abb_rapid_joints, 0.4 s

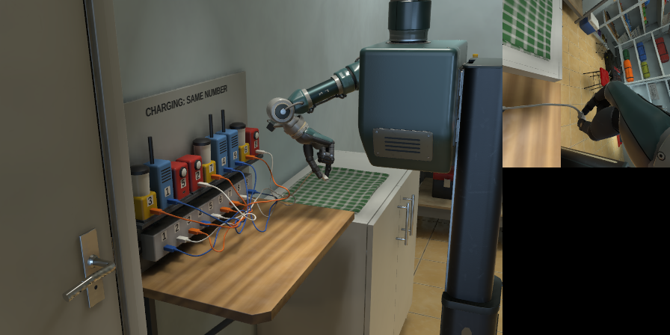R joints 83 69 -105 104 -92 111 -24, 342 -369 148, -30 22 -93, -60 -80 0, 1, tips 15 36 124, 16 59 125, 7 45 63, -10 43 56, -22 42 51. Torso joints 824. Base. Camera -146 1043 625, 43 -85 -29, -90 -44 -3
MoveAbsJ [83.0,69.2,-105.4,103.7,-91.6,111.2,-24.3], vmax, fine, tool0;
g_MoveTo 0.7;
Set_thumb [15.0,35.9,123.6];
Set_index [15.8,58.6,124.6];
Set_middle [6.9,44.5,63.1];
Set_ring [-9.8,43.0,56.3];
Set_little [-21.7,41.8,51.2];
Set_torso [823.8];
Set_base [0.0,0.0,0.0];

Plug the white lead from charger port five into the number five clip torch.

MoveAbsJ [83.7,68.4,-102.9,98.2,-73.4,108.2,-2.6], vmax, fine, tool0;
g_MoveTo 0.0;
Set_thumb [16.6,48.8,118.7];
Set_index [17.8,46.3,120.1];
Set_middle [6.8,44.6,63.1];
Set_ring [-10.0,42.4,57.0];
Set_little [-21.4,41.1,51.2];
